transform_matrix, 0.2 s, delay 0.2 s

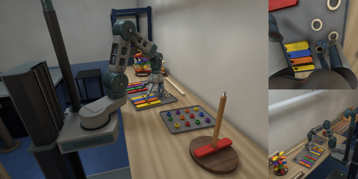R 473 246 26, 0 0 -100, 66 -75 0, 140, tips 0 -126 136, 32 0 162, 0 33 162, -125 0 137. Base. Camera 177 -643 498, 14 90 -42, 98 -19 -8
matrix: 0.748 0.663 0.000 0.473 0.663 -0.748 -0.001 0.246 -0.001 0.001 -1.000 0.026; gripper: 0.140; thumb: 0.000 -0.126 0.136; index: 0.032 0.000 0.162; middle: 0.000 0.033 0.162; ring: -0.125 0.000 0.137
base: 0.000 0.000 0.000

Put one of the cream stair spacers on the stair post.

matrix: 0.748 0.663 0.000 0.476 0.663 -0.748 -0.001 0.214 -0.001 0.001 -1.000 0.067; gripper: 0.137; thumb: 0.000 -0.126 0.135; index: 0.029 0.000 0.161; middle: 0.000 0.030 0.162; ring: -0.126 0.000 0.136
